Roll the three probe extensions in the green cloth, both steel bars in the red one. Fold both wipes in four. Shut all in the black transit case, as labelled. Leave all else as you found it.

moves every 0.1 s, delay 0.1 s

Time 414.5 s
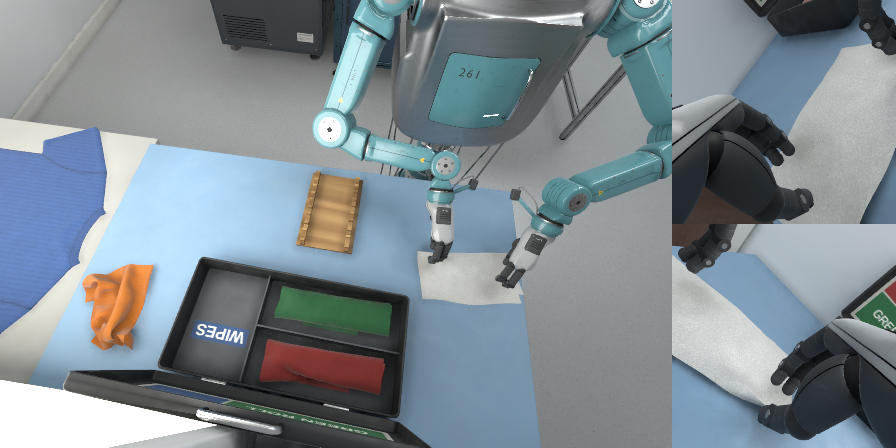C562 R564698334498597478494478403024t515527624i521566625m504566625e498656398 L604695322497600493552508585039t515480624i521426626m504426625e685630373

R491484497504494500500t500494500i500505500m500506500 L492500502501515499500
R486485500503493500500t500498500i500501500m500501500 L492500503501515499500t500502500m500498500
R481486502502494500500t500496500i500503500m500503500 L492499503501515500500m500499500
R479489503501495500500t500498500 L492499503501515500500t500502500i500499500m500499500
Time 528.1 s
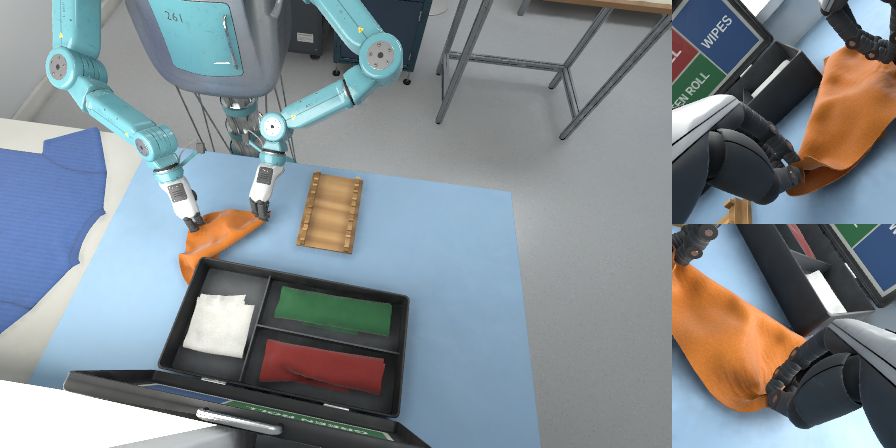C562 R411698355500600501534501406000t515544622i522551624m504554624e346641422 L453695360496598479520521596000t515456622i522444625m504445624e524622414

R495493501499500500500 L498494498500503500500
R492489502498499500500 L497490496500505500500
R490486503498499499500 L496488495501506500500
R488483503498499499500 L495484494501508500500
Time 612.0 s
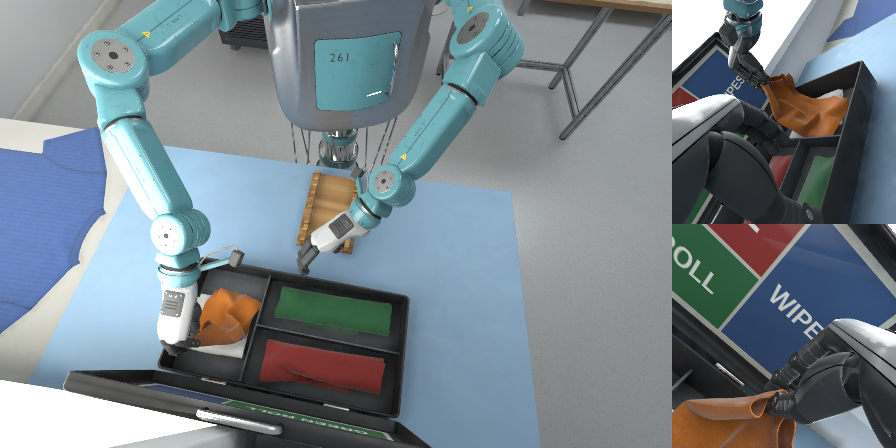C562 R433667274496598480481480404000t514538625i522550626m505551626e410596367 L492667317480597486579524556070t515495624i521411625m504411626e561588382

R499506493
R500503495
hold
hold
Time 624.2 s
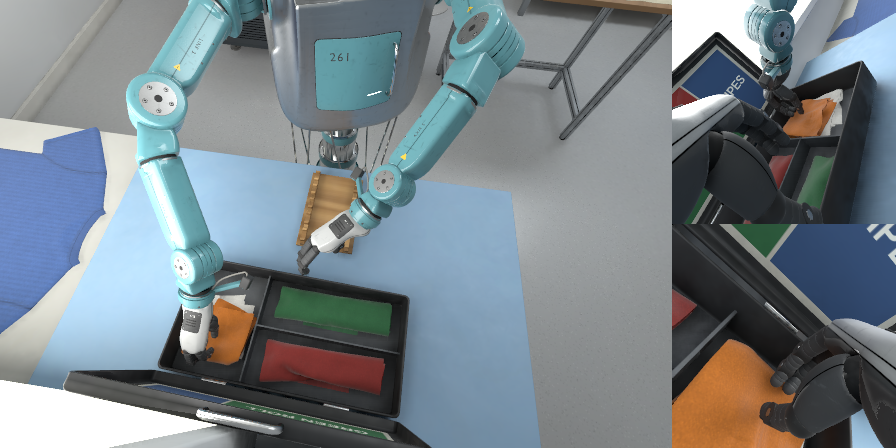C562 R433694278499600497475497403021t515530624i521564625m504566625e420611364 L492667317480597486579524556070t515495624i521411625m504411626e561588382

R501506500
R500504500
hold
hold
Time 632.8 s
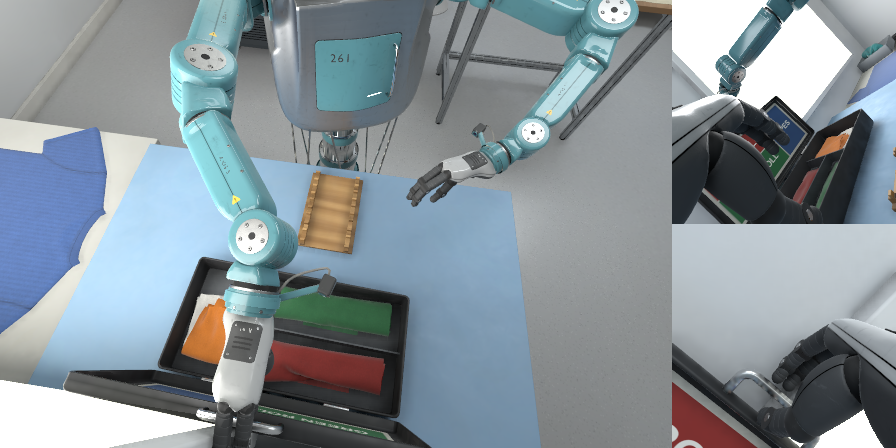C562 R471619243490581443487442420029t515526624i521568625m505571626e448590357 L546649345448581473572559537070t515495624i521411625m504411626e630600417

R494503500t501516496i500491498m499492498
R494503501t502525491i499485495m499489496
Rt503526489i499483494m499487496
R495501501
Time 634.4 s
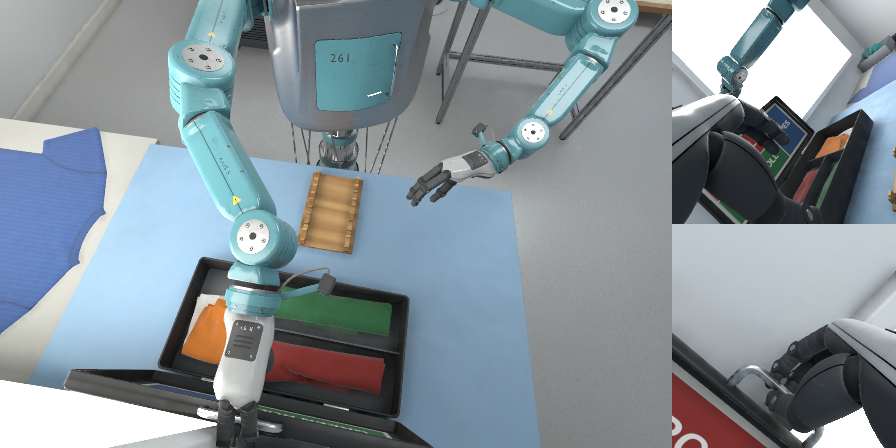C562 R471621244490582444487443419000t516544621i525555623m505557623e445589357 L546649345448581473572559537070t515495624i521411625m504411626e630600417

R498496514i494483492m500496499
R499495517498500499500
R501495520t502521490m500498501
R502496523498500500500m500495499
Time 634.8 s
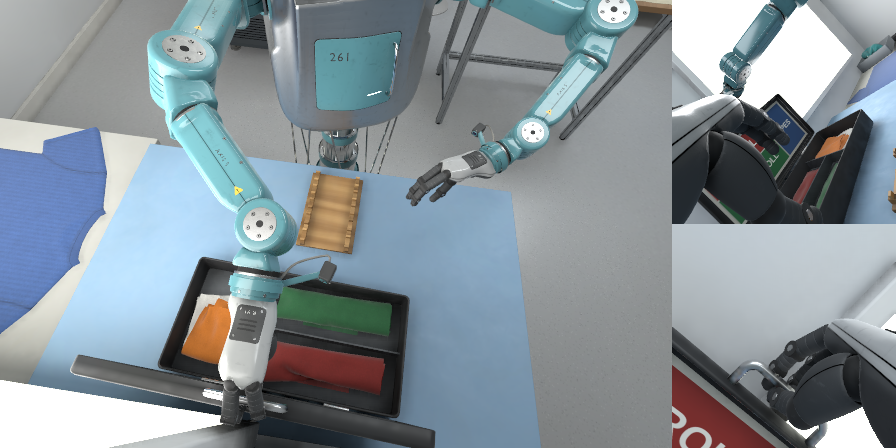C562 R471621250490581442487441420000t518545620i528552622m505553622e437586358 L546649345448581473572559537070t515495624i521411625m504411626e630600417

R503496525t502522489i491484492m500495498
R503498526498500500500t502523488i491483492e482490505
R502499526
R502499526499500500500
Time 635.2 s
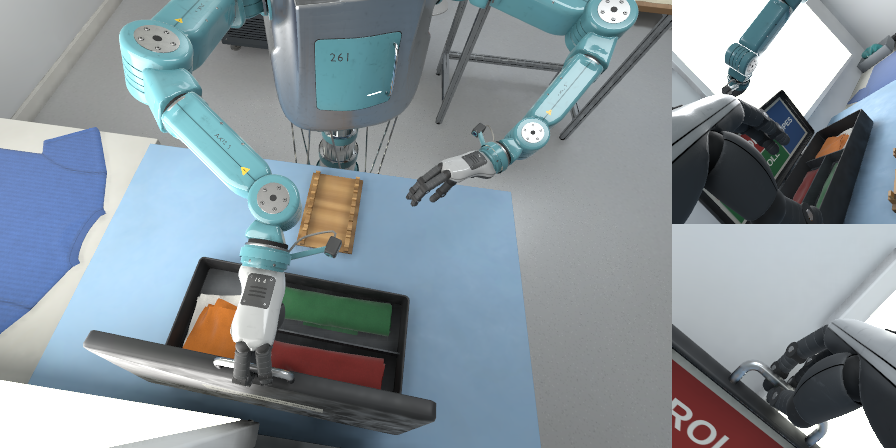C562 R474621260490580440487440421000t516546621i524553623m504551622e429583360 L546649344448581473572559537070t515495624i521411625m504411626e630600417

R502499526498500500500t504523488i495481491m500496498
R501500526498500500500
R501501526
R501502526498500500500
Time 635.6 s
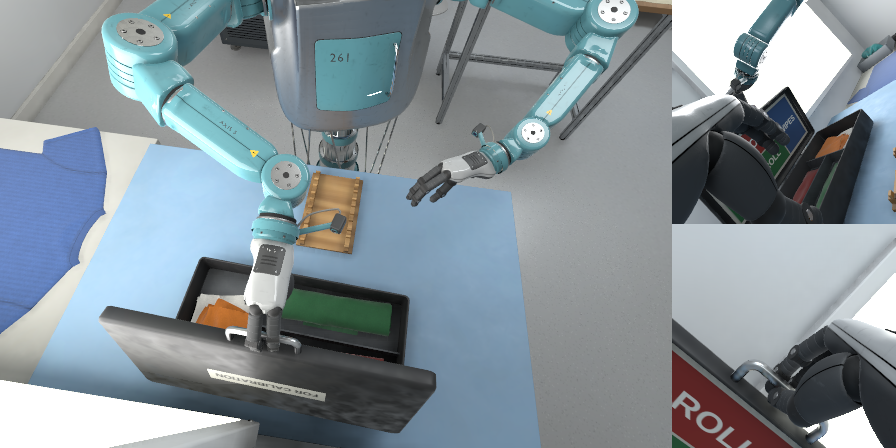C562 R476623271490579439488438422000t516546621i523553624m504550622e424584361 L546649344448581473572559537070t515495624i521411625m504411626e630600417

R501503525e492499502
R501504525498501500500e494498502
R501505525t505524487i497483492m501496498e495500502
R501506525498500500500e494501502
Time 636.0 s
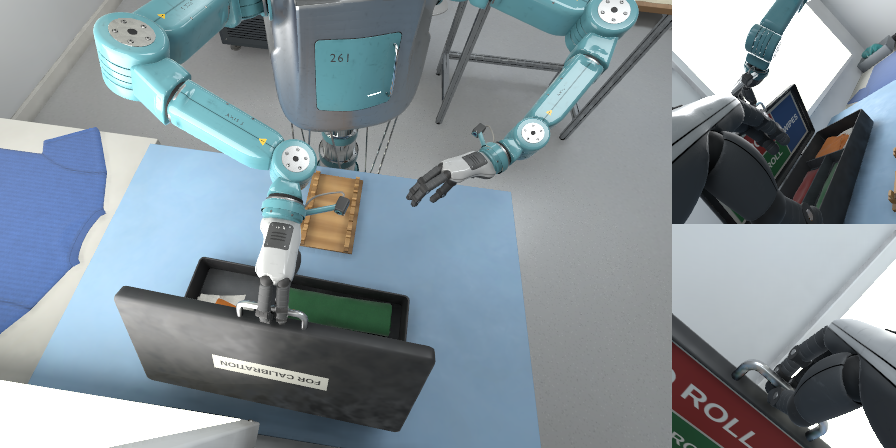C562 R477627280490577437488436424000t516546621i523553624m504550622e422584362 L546649344448581473572559537070t515495624i521411625m504411626e630600417

R501507525498500500500
R501508524498501500500i500482491
R501508524498501500500
R501510524
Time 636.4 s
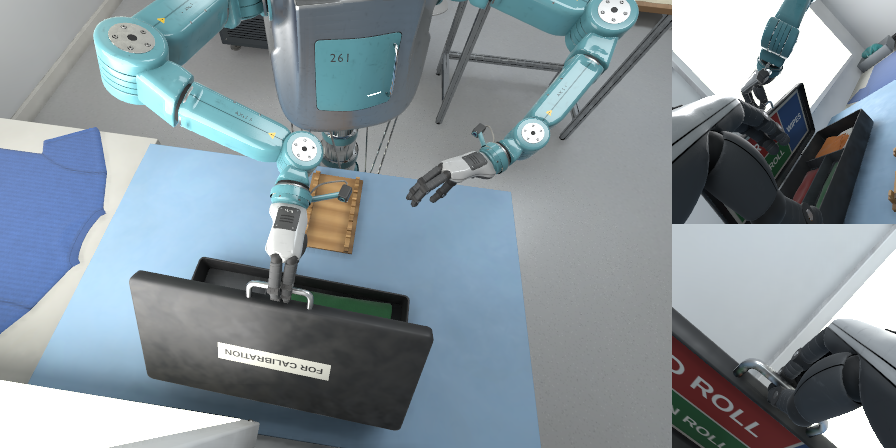C562 R479632289490576436488435425000t516546621i519554624m505551622e422587362 L546649344448581473572559537070t515495624i521411625m504411626e630600417

R501510523498500500500
R501511523t503523488
R501512522498501500500m500495498e504506498
R501513522498501500500e504507498
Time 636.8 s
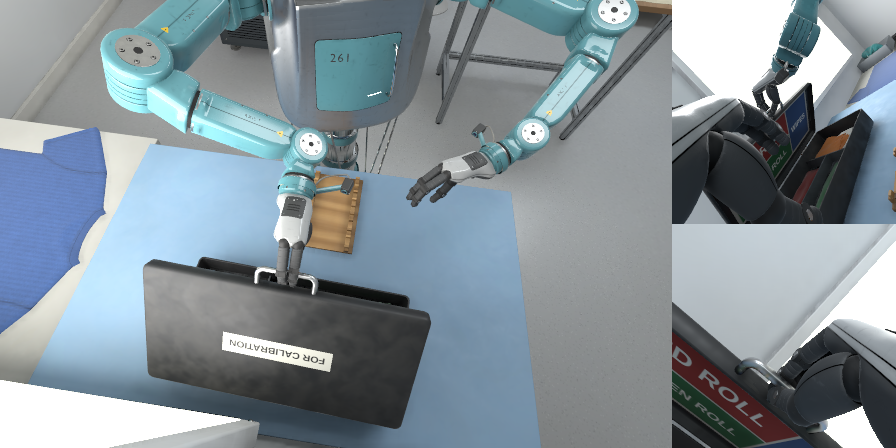C562 R480639298490575434488433426000t517546621i520554624m505551622e423591361 L546649344448581473572559537070t515495624i521411625m504411626e630600417

R501514522498500501500t503524487i500481491e505509498
R501515521498500501500e505510498
R501516520498500500500m500495497e506511498
R501517520498500500500
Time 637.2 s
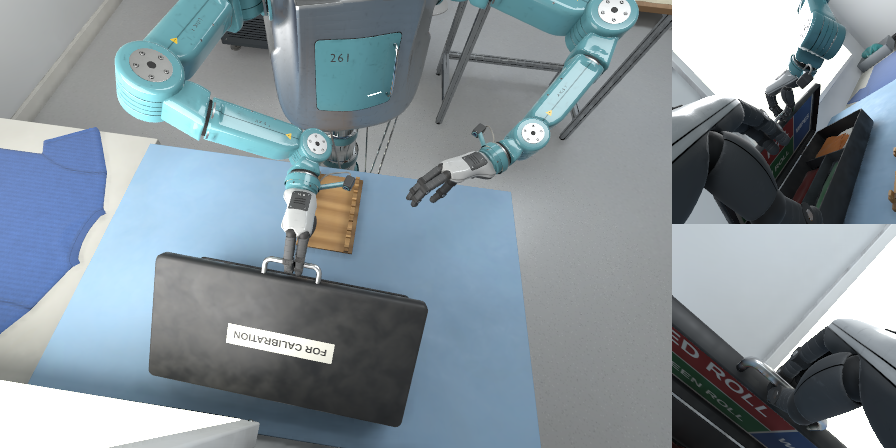C562 R482647305489573432489431428000t517547621i521554624m505550623e425596360 L546649344448581473572559537070t515495624i521411625m504411626e630600417

R501517519
R501518518498500500500
R501519518
R501520517498500500500
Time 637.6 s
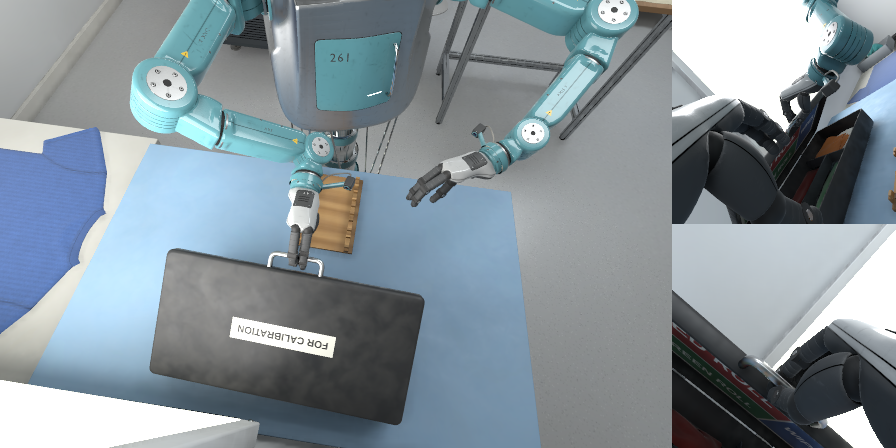C562 R483655311489571431489430430000t516547621i521554624m504550623e428603360 L546649344448581473572559537070t515495624i521411625m504411626e630600417

R500520516i498480490
R500521515e504523503
R501522514499500501500e501528505
R501522513498500501500e501530507
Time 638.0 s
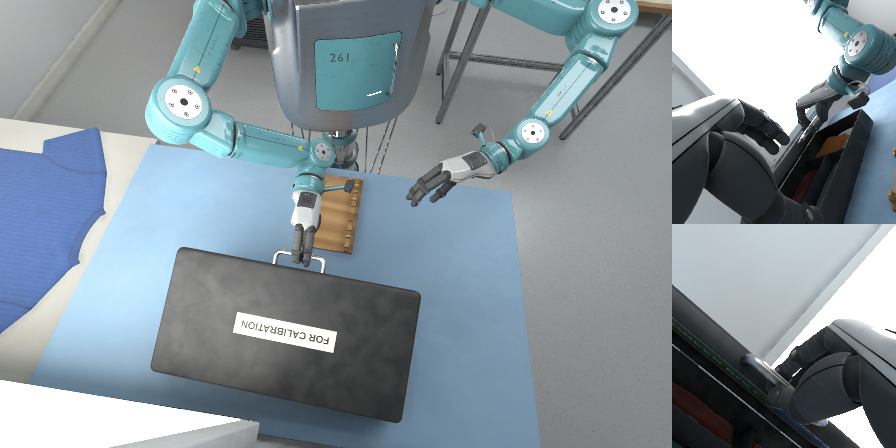C562 R483665315489570429489429431000t517547621i523554625m504550622e430613361 L546649344448581473572559537070t515495624i521411625m504411626e630600417

R501522512498500500500e500528508
R500521511i496480490e500526509
R500520510499500500500e499525509
R500517509e499522509
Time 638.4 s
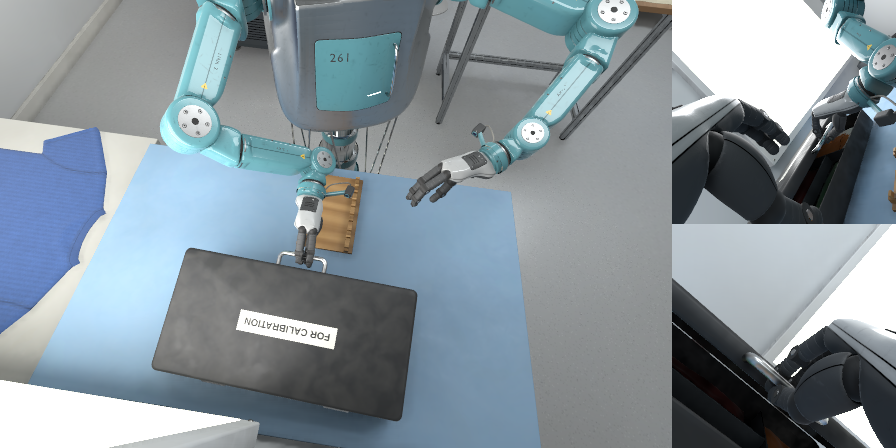C562 R484674318488568428489427433000t516548621i523554625m504550622e430624364 L546649344448581473572559537070t515495624i521411625m504411626e630600417

R500515507499500501500m500495498e500517508
R499512506e502511505
R499511506499499500500e503507503
R499509506i497479490m501494497
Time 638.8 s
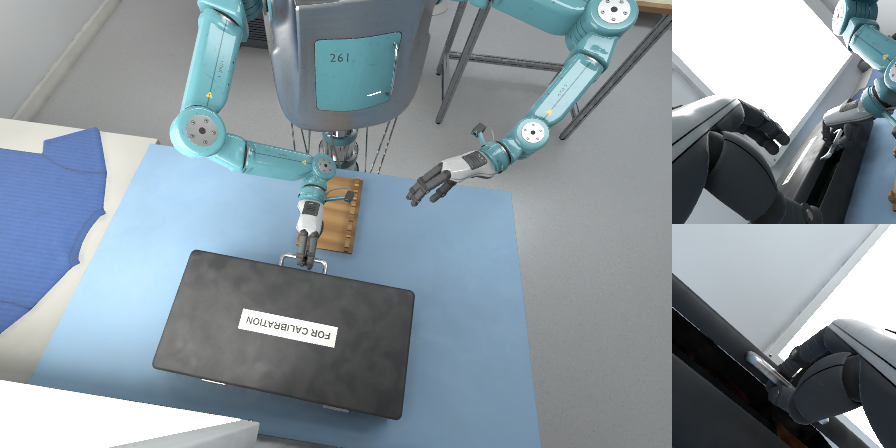C562 R484680319488567427489426434000t516548621i522554625m504550623e431629366 L546649345448581473572559537070t515495624i521411625m504411626e630600417

R499505505500500500500
R499502504
hold
hold
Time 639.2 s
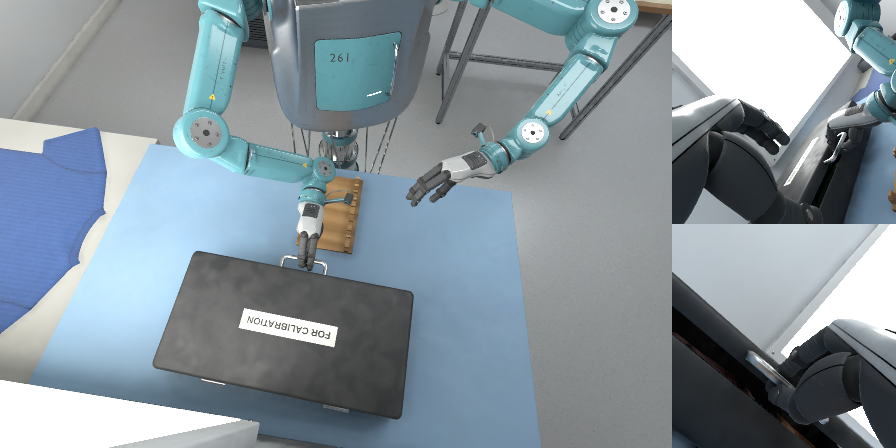C562 R484683319488567427489426434000t516548621i522554625m505549623e432630367 L546649344448581473572559537070t515495624i521411625m504411626e630600417

R499500504
R499501504
R499502504
R499503504
R499503503
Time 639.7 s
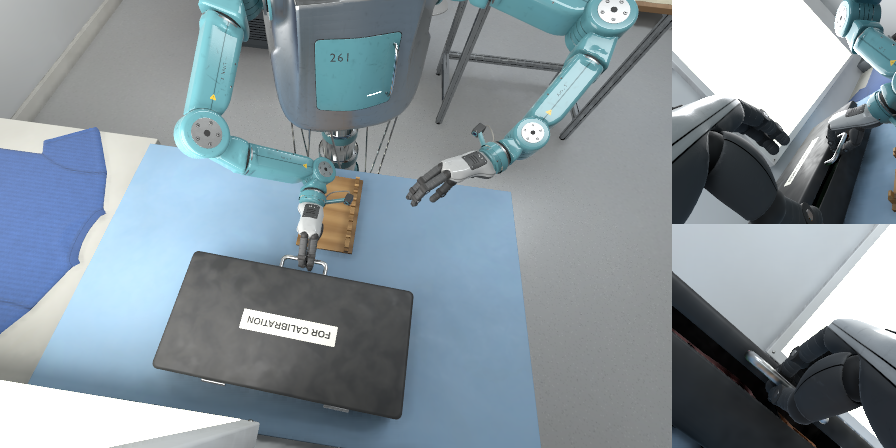C562 R484683320488567427489426434000t516548621i522554625m505549623e432630367 L546649345448581473572559537070t515495624i521411625m504411626e630600417

R499504503
R499504503
R499505503
R499505502
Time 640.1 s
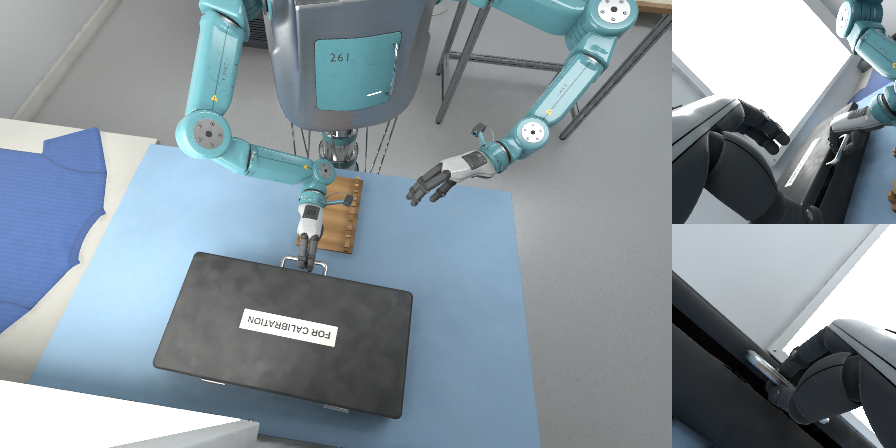C562 R484685320488567426489425434000t516548621i522554625m505549623e432632368 L546649345448581473572559537070t515495624i521411625m504411626e630600417

R499505502
R499505502
R499505502
R499505502t503522488
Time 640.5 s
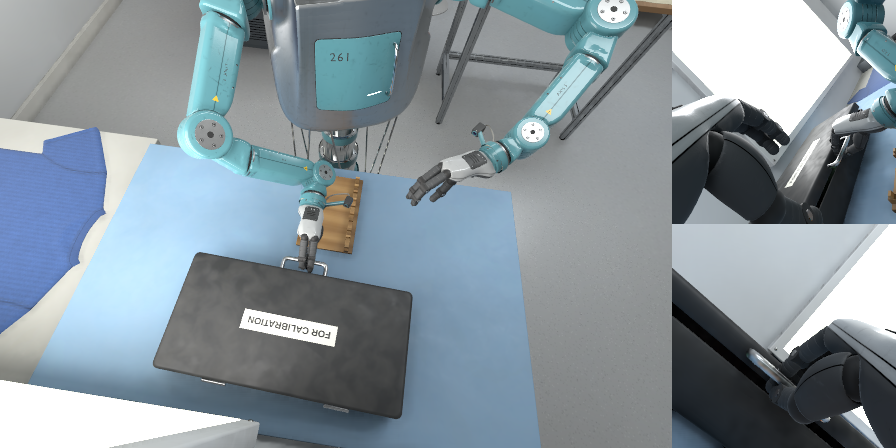C562 R484686320488566426489425435000t516549621i522554625m505549622e433632368 L546649345448581473572559537070t515495624i521411625m504411626e630600417

hold
hold
hold
R499505502
R499506502
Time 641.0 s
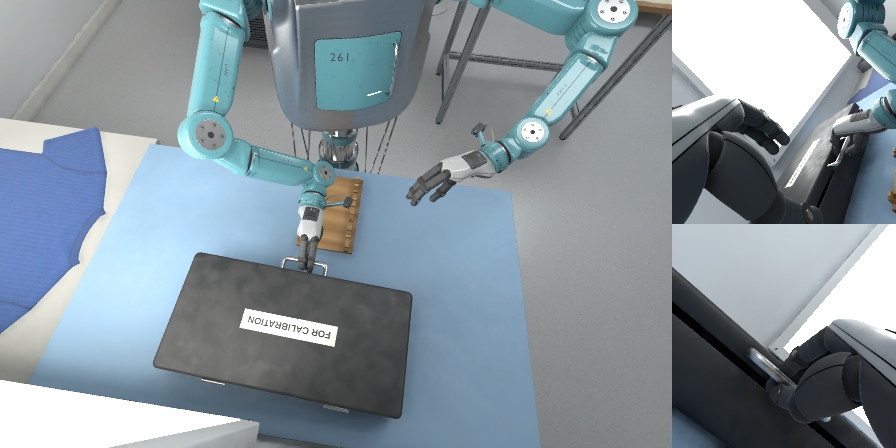C562 R484687319488566426489425435000t516550621i522555625m505549622e433633368 L546649345448581473572559537070t515495624i521411625m504411626e630600417

R500506502
R500507502
R500507502
R500502501
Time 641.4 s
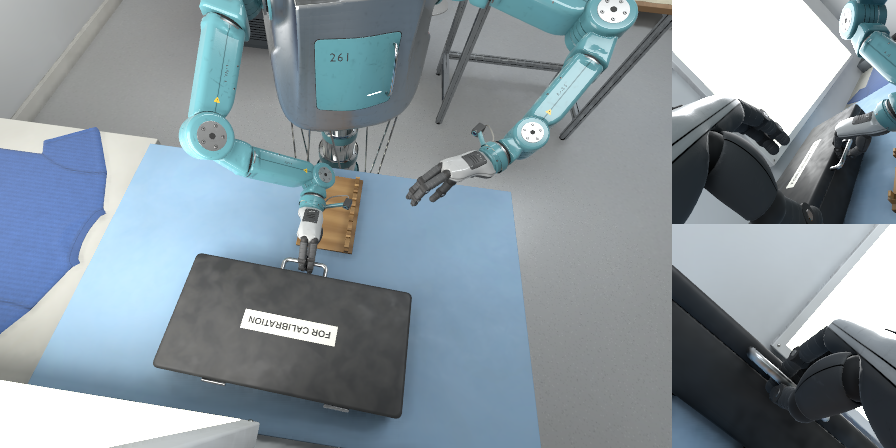C562 R484689319488567427489426434000t516549621i522554625m505549622e433634369 L546649345448581473572559537070t515495624i521411625m504411626e630600417

R500503502
R500504502
R500504502
hold
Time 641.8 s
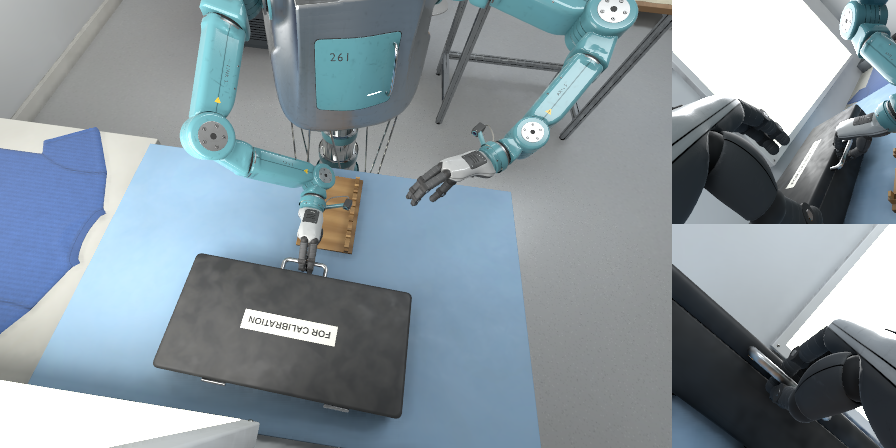C562 R484689319488567426489425434000t516550621i522555625m505549622e433634369 L546649345448581473572559537070t515495624i521411625m504411626e630600417

hold
R500502502
R500501502
R500500502
R500499502
R500498501
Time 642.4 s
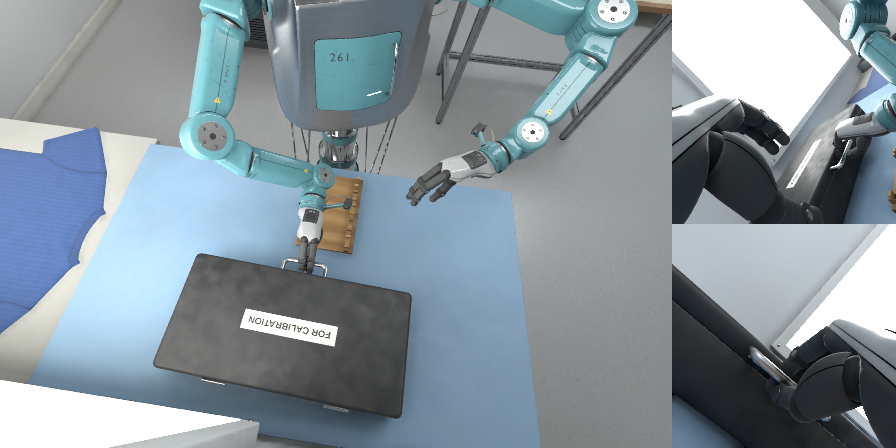C562 R484689320488567427489426434000t516550621i522554625m505549622e433634369 L546649345448581473572559537070t515495624i521411625m504411626e630600417

R500497501
hold
hold
R500499502t503517491i498484492m500496498
Rt501506497i499494498m500499499
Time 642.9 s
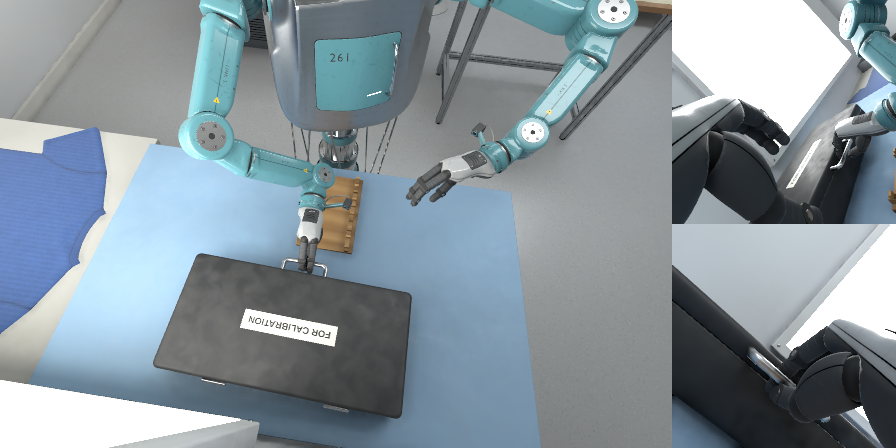C562 R484689320488567427489426434000t516549621i522554625m505549622e433634369 L546649345448581473572559537070t515495624i521411625m504411626e630600417

R501498502t500499500i499501500m500501500
R501497503
R501496503t499500500i499500500m500501500
R501495503
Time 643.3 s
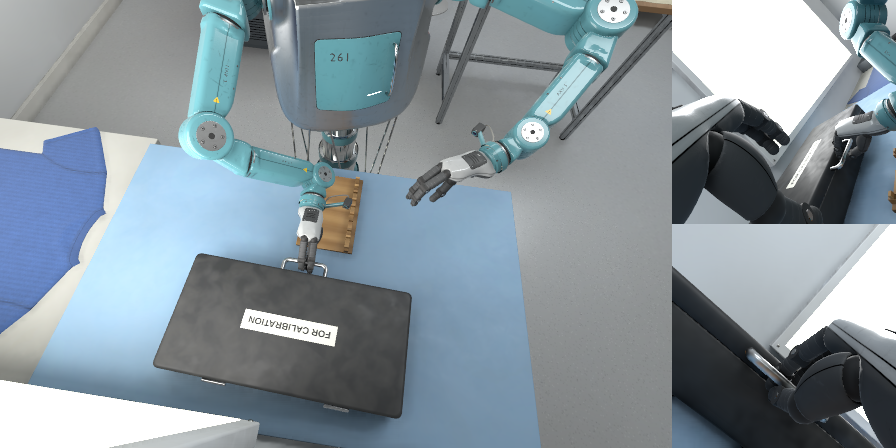C562 R484688320488567427489426434000t516547621i523557626m505550623e433633369 L546649345448581473572559537070t515495624i521411625m504411626e630600417

R501493504t499498500i499502500m500503500
R501492505t499497500i499501499m500504500
R502491507t499489501i500507499m500510500
R502491509t499493501i500502500m500505500
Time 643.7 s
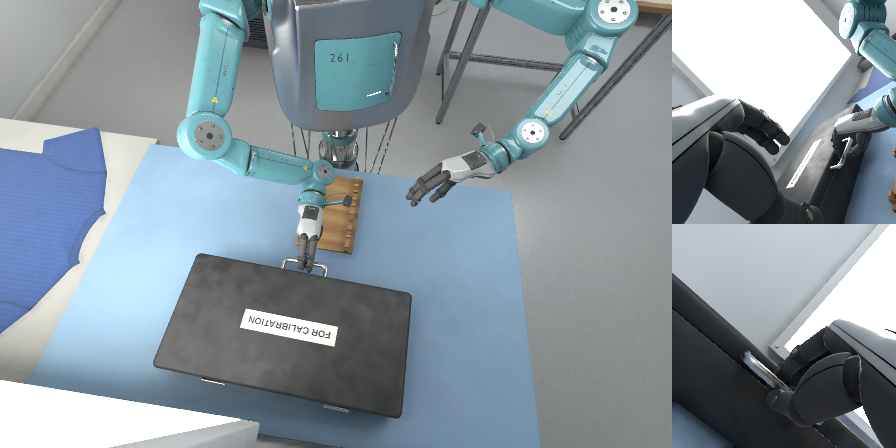C562 R484686321488567427489426434002t515541623i522559625m505557625e432633368 L546649345448581473572559537070t515495624i521411625m504411626e630600417

R502490510t500488501i499506500m500508500
R501492509t500492501i499503500e495503503
R500494506t500490501i499508500m500508501e494505504
R500495505t500497500i500503500m500501500e495505504
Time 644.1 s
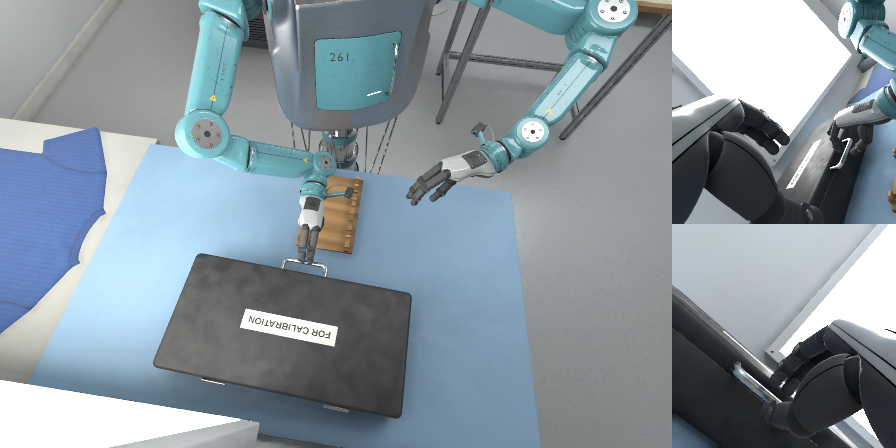C562 R484683325488567427489426434021t515529624i521565625m505566625e430633369 L546649345448581473572559537070t515495624i521411625m504411626e630600417

R501493506t500494500i500506500m500505500e496504503
R501492508t500498500i500501500m500501500e495504504
R500490510t500493500i500506500m500506500e494504505
R500488510t501497500i500502500m500502500e492505506
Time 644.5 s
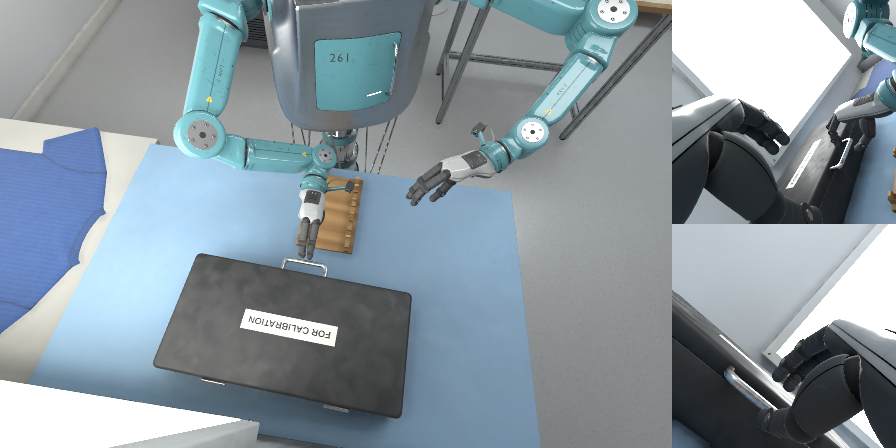C562 R485679328488567427489426434031t515524624i521570625m505570625e428635371 L546649345448581473572559537070t515495624i521411625m504411626e630600417

R499486509500499500500t501492500i500507500m500507500e490505507
R498485507501498500500t500498500i500502500m500502500e487503507
R496485506503497500500t500493500i500506500m500506500e483500507
R495484505505495500500t500498500i500502500m500502500e480496506
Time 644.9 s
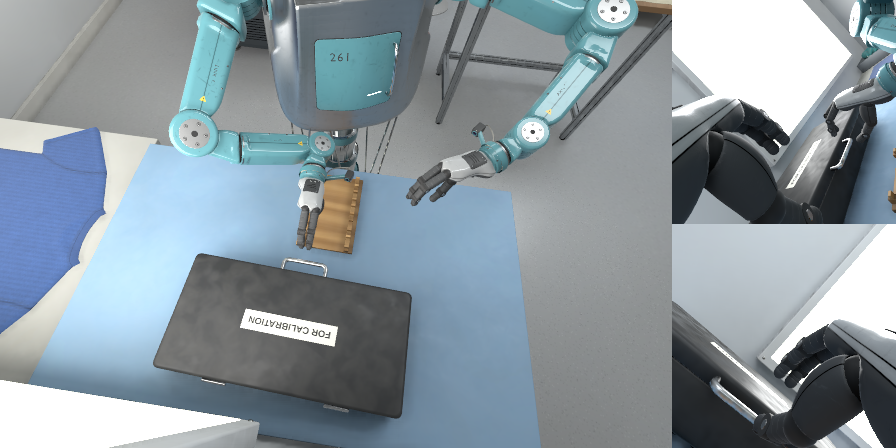C562 R484673332490568427490427433043t515518624i521576625m505576625e422636374 L546649345448581473572559537070t515495624i521411625m504411626e630600417

R495484504505494500500t500493500i500506500m500507500e480491504
R495484502505495500500t500498500i500502500m500502500
R494484502505495500500t500494500i500506500m500506500
R494484502505495500500t500498500i500502500m500501500
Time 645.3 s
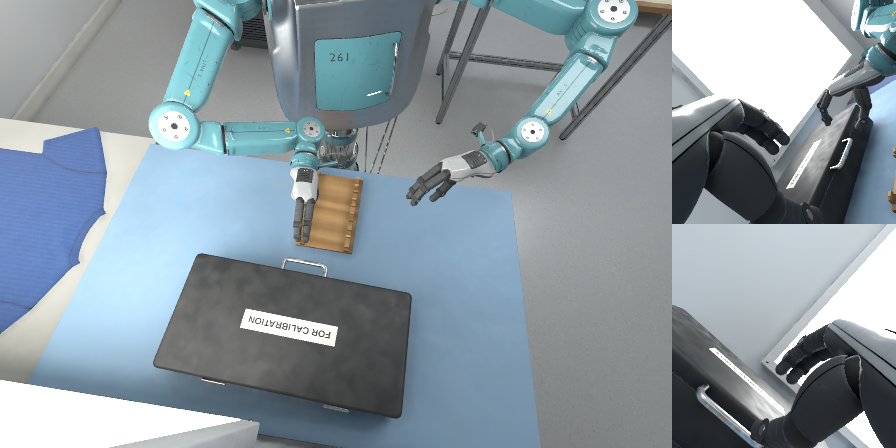C562 R482666333495574432496432427053t515513624i521581625m504581625e414631375 L546649345448581473572559537070t515495624i521411625m504411626e630600417

R494483502504495500500t500494500i500506500m500506500
R494483502505495500500t500498500i500502500m500502500
R495484502505495500500t500494500i500506500m500506500
R495484502505495500500t500498500i500502500m500502500
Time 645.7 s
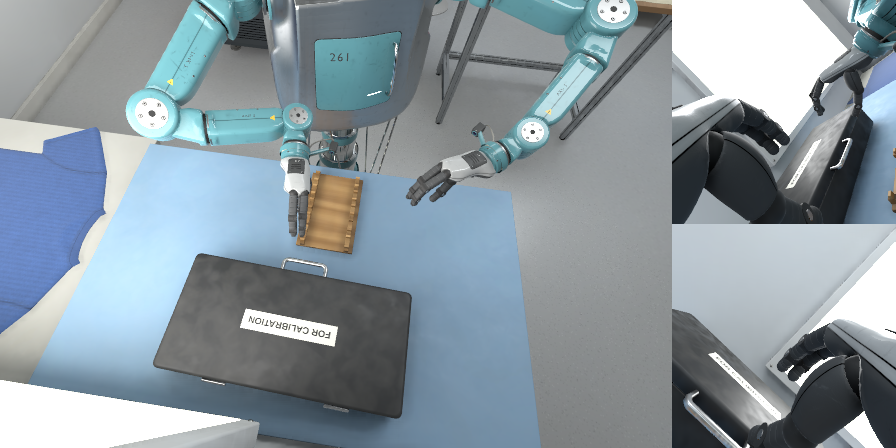C562 R480660335500578438502438422062t515508624i521586625m504586625e407625376 L546649345448581473572559537070t515495624i521411625m504411626e630600417

R494484502505495500500t500494500i500505500m500505500
R494484502505495500500t500497500i500502500m500502500e485481504
R495486502504496500500t500495500i500505500m500505500e487482503
R496488502503497500500t500497500i500503500m500503500
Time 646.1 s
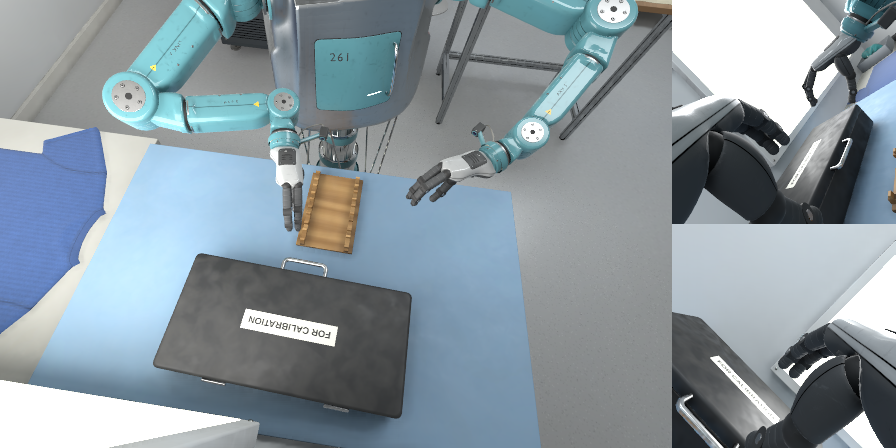C562 R478653336504583444507444418072t515503624i521590626m504590625e400617378 L546649345448581473572559537070t515495624i521411625m504411626e630600417

R497491500503497500500t500497500i500503500m500503500
R498494499m500502500
R499497499501499500500
hold
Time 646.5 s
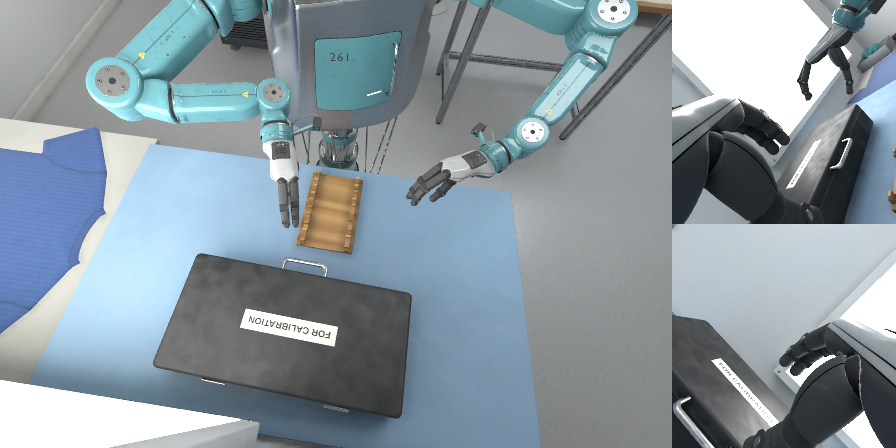C562 R477650336506584447510446416079t515500624i522594626m504594625e398614379 L546649345448581473572559537070t515495624i521411625m504411626e630600417

hold
hold
hold
hold
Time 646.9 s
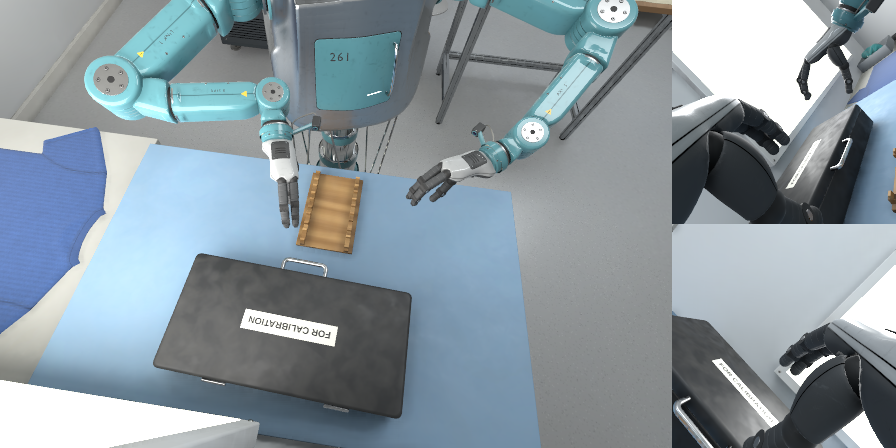C562 R477649336506585447511447416079t515500624i522594626m504594625e398614379 L546649345448581473572559537070t515495624i521411625m504411626e630600417

hold
hold
hold
hold
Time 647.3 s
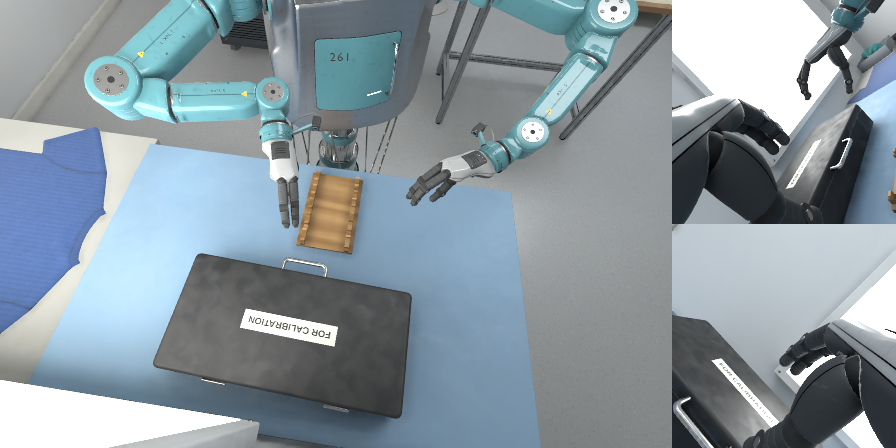C562 R477650336506585447511447416079t515500624i522594626m504594625e398614379 L546649345448581473572559537070t515495624i521411625m504411626e630600417

done
